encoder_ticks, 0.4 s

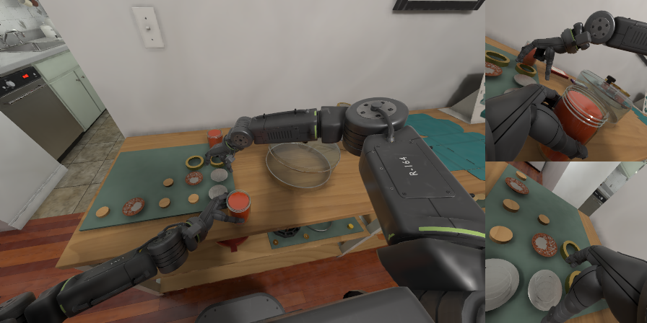R joints 98 27 -112 90 90 -35 12, 562 -5 829, 0 -1 -100, 59 81 0, 81, tips 12 -11 103, 20 90 104, 5 90 105, -9 34 55, -18 33 50. L joints 29 44 -70 134 -7 -33 131, 371 -45 839, -1 -96 -29, -100 2 0, 64, tips 12 -1 106, 17 -76 105, 2 -78 105, -11 -76 102, -23 -75 91. Torso joints 603. Base. Head -11 45. Camera 130 -9 1276, 69 -14 -71, -19 -98 1
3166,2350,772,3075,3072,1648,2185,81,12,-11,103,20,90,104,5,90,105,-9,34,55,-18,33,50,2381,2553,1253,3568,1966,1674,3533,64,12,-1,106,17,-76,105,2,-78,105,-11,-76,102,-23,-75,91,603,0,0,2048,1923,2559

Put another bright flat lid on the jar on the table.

3166,2348,772,3075,3071,1648,2187,81,12,-11,103,20,89,104,5,89,105,-9,34,55,-18,33,50,2382,2555,1254,3569,1967,1675,3534,49,14,-33,105,17,-57,105,3,-68,104,-11,-71,102,-23,-75,91,603,-6,8,2048,1923,2559
